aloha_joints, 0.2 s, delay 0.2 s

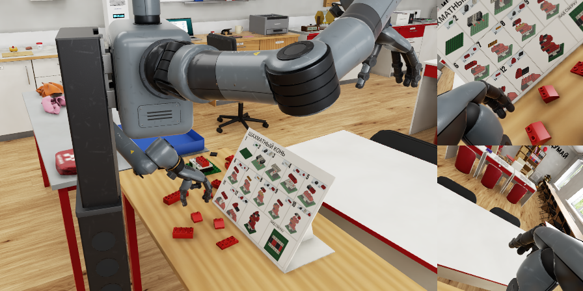R joints 61 85 -34 105 -100 80 -144, 553 -244 533, 1 0 -100, 100 0 1, 96, tips 17 -13 122, 29 106 123, 6 107 125, -18 107 121. L joints -43 37 -57 119 -58 -56 86, 185 113 65, 0 1 -100, -99 -13 0, 58, tips 17 -9 124, 27 -84 124, 6 -84 125, -13 -40 67. Torso joints 769. Base. Camera -75 -977 760, 27 87 -40, 96 -30 0
[-0.750, 0.645, -0.987, 2.070, -1.020, -0.971, 1.502, 0.61, 0.017, -0.009, 0.124, 0.027, -0.084, 0.124, 0.006, -0.084, 0.125, -0.013, -0.040, 0.067, 1.058, 1.485, -0.585, 1.839, -1.746, 1.402, -2.520, 1.00, 0.017, -0.013, 0.122, 0.029, 0.106, 0.123, 0.006, 0.107, 0.125, -0.018, 0.107, 0.121, 0.769, 0.000, 0.000, 0.000]

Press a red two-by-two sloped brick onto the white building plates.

[-0.745, 0.629, -0.999, 2.046, -1.031, -0.961, 1.512, 0.61, 0.017, -0.010, 0.124, 0.027, -0.084, 0.124, 0.006, -0.084, 0.125, -0.013, -0.040, 0.067, 1.057, 1.487, -0.584, 1.839, -1.745, 1.400, -2.520, 1.00, 0.017, -0.013, 0.122, 0.029, 0.106, 0.124, 0.006, 0.107, 0.125, -0.018, 0.107, 0.121, 0.769, 0.000, 0.000, 0.000]
